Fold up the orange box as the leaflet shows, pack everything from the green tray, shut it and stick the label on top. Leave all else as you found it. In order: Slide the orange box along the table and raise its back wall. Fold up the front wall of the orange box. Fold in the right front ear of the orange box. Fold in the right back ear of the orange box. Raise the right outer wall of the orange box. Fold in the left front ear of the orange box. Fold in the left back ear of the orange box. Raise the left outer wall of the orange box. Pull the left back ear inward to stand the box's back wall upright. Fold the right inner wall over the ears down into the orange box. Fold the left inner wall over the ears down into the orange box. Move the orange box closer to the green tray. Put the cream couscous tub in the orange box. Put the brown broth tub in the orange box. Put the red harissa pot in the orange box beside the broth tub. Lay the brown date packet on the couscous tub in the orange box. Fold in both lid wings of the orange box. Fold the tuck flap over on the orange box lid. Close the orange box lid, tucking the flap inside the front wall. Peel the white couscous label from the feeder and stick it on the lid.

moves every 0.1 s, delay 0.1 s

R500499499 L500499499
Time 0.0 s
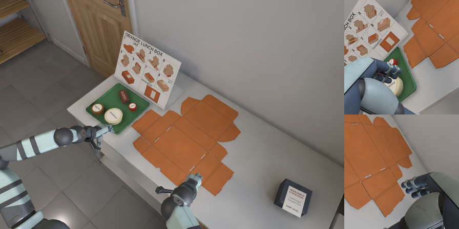C555 R516738328500600501550499587080t513490603i518589604m503590605r489590602e526673245 L424747386501600500451500413081t513510603i518411604m503411605r489410602e353689333

B501505496
B504516486
B509532474
R497500502 B512545464
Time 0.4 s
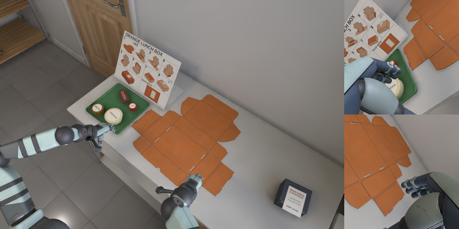C555 R517738328500600501552499586080t513490603i518589604m503590605r489590602e524673245 L426746388500600501449501414081t513510603i518411604m503411605r489410602e352689335

B514551458
B514551458
B513545463
B509532473
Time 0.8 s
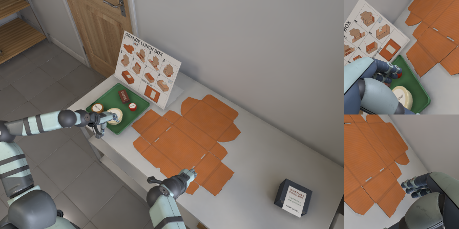C555 R510738334501600500561500579080t513490603i518589604m503590605r489590602e510673249 L427747404501600500439500421081t513510603i518411604m503411605r489410602e349689358

B504516486
hold
hold
hold
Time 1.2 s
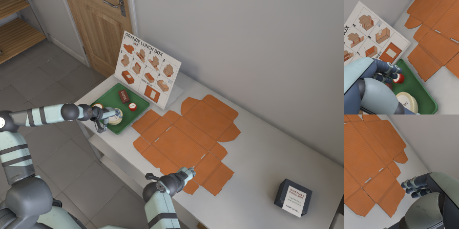C555 R509738334500600500564499576080t513490603i518589604m503590605r489590602e504673250 L429747408501600500436500423081t513510603i518411604m503411605r489410602e349688368

hold
hold
hold
hold
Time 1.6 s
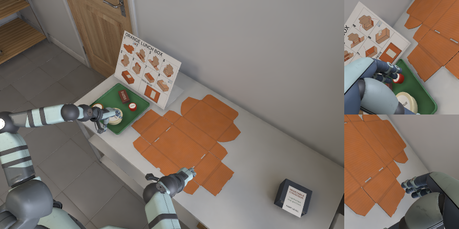C555 R509738334500600500564500577080t513490603i518589604m503590605r489590602e504673251 L429747408501600500436500423081t513510603i518411604m503411605r489410602e349689368

hold
Li500499500
Lt500504499i500495498m500498499r500499500
Lt499511494i500489494m500491495r500495497
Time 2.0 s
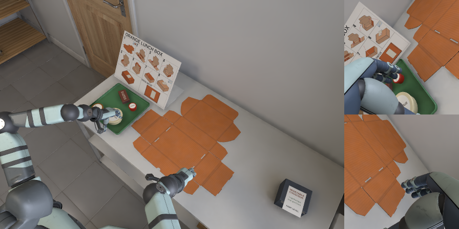C555 R509738334500600500564499577080t513490603i518589604m503590605r489590602e504673251 L429747408501600500436500423081t513510603i518411604m503410605r489410602e349689368

Lt500517490i500483490m500486492r500488493
Lt500516489i500484488m500485490r500485490
Lt500511491i500488491r500485489
Lt501506494i500493493m500492493
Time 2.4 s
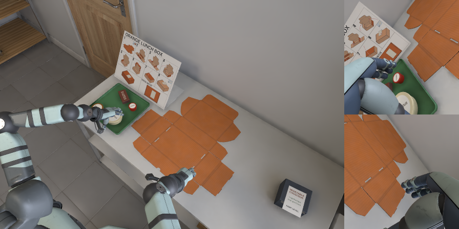C555 R509738334500600500564499577080t513490603i518589604m503590605r489590602e504673251 L429747408501600500436500423081t512528593i518395595m503396596r489397594e349689368

Lt500502497i500497496r500494495
hold
Ri500501500 Lr500499499
Rt500496499i500505498m500502499r500501500
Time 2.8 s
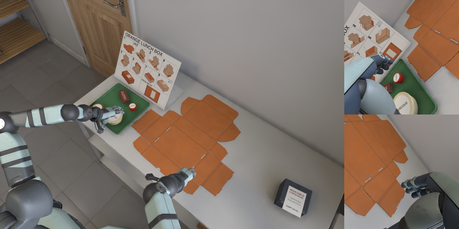C555 R509738334500600500564499577080t513490603i518589604m503590605r489590602e504673251 L429747408501600500436500423081t512531589i518390590m503390591r489389588e349689368

Rt500489494i500512493m500509495r500506497
Rt499484490i500518489m500513492r500512493
Rt499484488i500516487m500514490r500517488
Rt499489491i500512490m500514490
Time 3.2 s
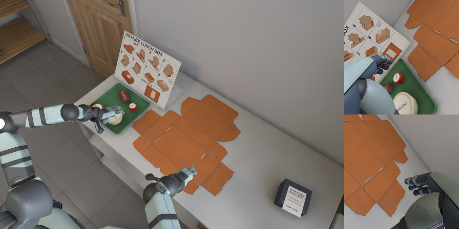C555 R509738334500600500564499577080t512477596i518601598m503600599r489598598e504673251 L429747408501600500436500423081t512531589i518390590m503390591r489389588e349689368

Ri500506493m500509493r500508493
Rt501497497r500505496
Ri500501499
R502504504 L507503498500502500500
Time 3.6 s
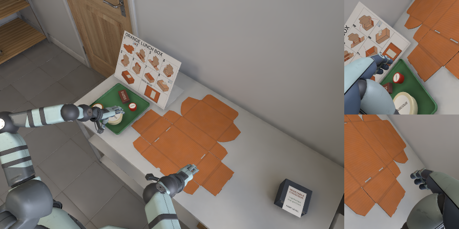C555 R509738334500600500564499577080t512469589i518610590m503610591r489610589e504673251 L429747408501600500436500423081t512531589i518390590m503390591r489389588e349689368

R510517521502498499500 L527514497501508499500
R518530536503497498500 L547525496501514498500
R523537544503497498500 L557531496501517498500
R523537544503497498500 L558531495501517498500
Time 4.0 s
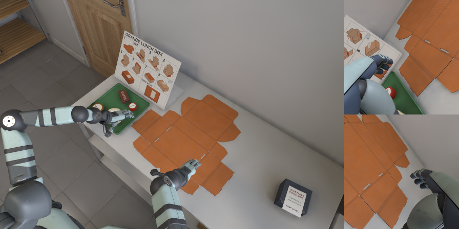C555 R514747345502600503562496578080t512468589i518610590m503611591r489611588e506676258 L442754407502600501426502433081t512531589i518390590m503390591r489389588e356689371

R521535543504497498500 L556529494502517497500
R520534542505497498500 L555528493502517497500
R520535543504497498500 L555528494501517497500
R521536543504497498500 L556529495501517497500
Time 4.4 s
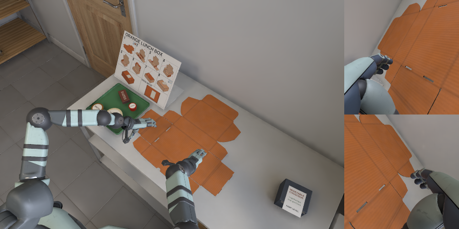C555 R524762363505600507559491580080t512468589i518610590m503611591r489611588e508686274 L466767405505600502412505453081t512531589i518390590m503390591r489389588e375694376

R521536543504497497500 L556530495501517497500
R521535543504497497500 L556530494502517497500
R521535543504497498500 L555529494502517497500
R519534538504497498500 L548528495502515498500
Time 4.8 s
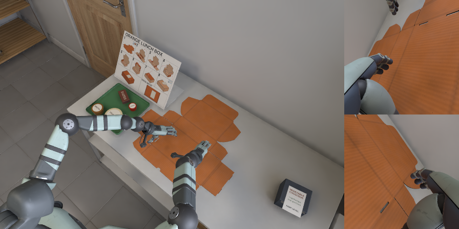C555 R533778382508599512555486582080t512468589i518610590m503611591r489611588e507702290 L490780403509600502403509476081t512531589i518390590m503390591r489389588e397704377

R511531522 L528527496501509499500
R503524507 L508523498
R499515499 L498515499
R498509498 L498509499
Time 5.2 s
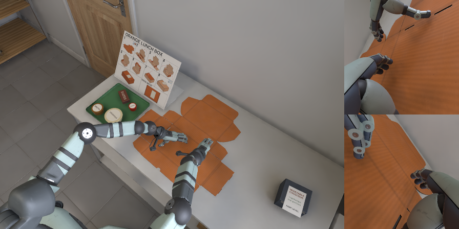C555 R538790390509599514553483583080t512468589i518610590m503611591r489611588e503717299 L500791402510600501401510487081t512531589i518390590m503390591r489389588e410716374

hold
hold
Lt501500500
Rt500501500
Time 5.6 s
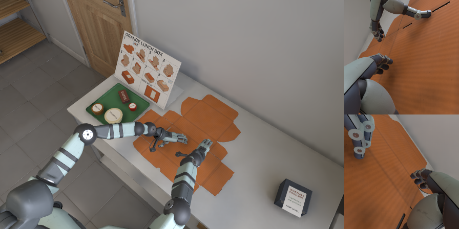C555 R537791390509599514553483583080t513468589i518610590m503611591r489611588e503719300 L500792402510600502401510487081t512531588i518390590m503390591r489389588e411718374

R498502496 L497502497
R492502489e510496491 L492502489t501500501e488501505
R487502480501499500500t501500501e515489484 L485502480500499499500e482496509
R482502472e517484480 L480502472
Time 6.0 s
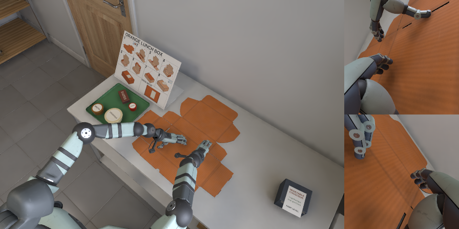C555 R536791388509599514553483583080t512469588i518610590m503611591r489611588e504718298 L499792400510600502401510487081t512531588i518390590m503390591r489389588e410717375

R479502467500499500500 L478503467500499499500
R477502465500499499500 L476503464500498499500
R476502463501498499500 L474503463t503500501
R475502462 L473503462
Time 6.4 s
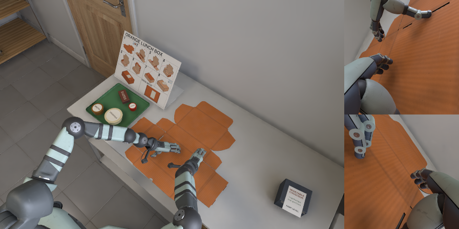C555 R527791375509598515551483584080t513468589i518610590m503611591r489611588e510709290 L490792387510599502402510485081t511531589i518390590m503390591r489389588e401711378

R476503462500499500500t499501501 L474503462499498500500
R477503464500499500500t499501500 L475503463
R479503467500499500500e508495484 L477503467e488499503
R482502471500499500500 L479503472500499499500t502499501e490501503
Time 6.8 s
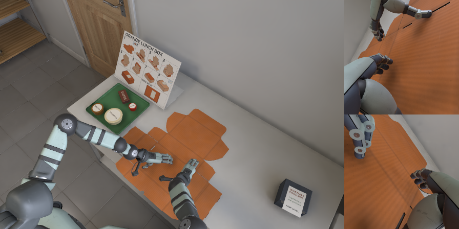C555 R517791361509598515550483585080t513469589i518610590m503611591r489611588e514703281 L480792372509600502402510484081t512532589i518390590m503390591r489389588e395707379

R486502478 L484503478e494501502
R492502487t499501501 L490503487e496502502
R497497494 Lt504500500
R499485497 Lt505500500
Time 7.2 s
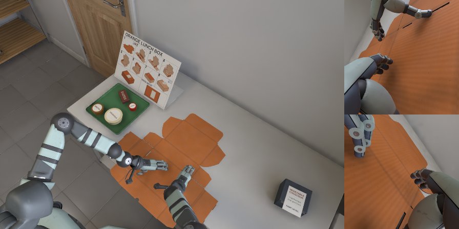C555 R513791354508599515550483585080t513469588i518610590m503611591r489611588e516701277 L476792365509600502402510483081t511531589i518390590m503390591r489389588e392706379

R500476499
R500480499
R499492499t500499500 L498501498t504500500
hold
